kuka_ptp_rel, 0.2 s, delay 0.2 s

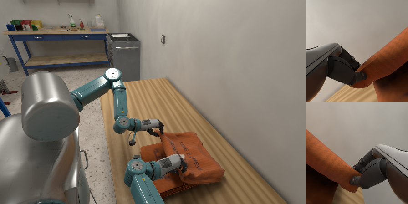R joints 103 38 -101 134 11 -94 100, 543 -110 976, 59 1 -81, 81 0 59, 3, tips 10 32 125, 22 48 125, 2 51 127. L joints 119 32 -118 134 18 -90 115, 543 105 975, 58 0 -81, -81 0 -58, 2, tips 19 -34 125, 21 -52 126, 3 -50 125. Torso joints 220. Base. Camera 275 -407 1566, 32 76 -56, 94 -35 6

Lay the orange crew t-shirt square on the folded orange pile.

R: PTP_REL {A1 -0.70, A2 -0.09, A3 -0.50, A4 0.45, A5 -0.99, A6 -0.63, A7 0.34}
R: GRIP(0.0)
L: PTP_REL {A1 -0.72, A2 -0.22, A3 -0.39, A4 0.41, A5 -0.80, A6 -0.83, A7 0.43}
L: GRIP(0.0)
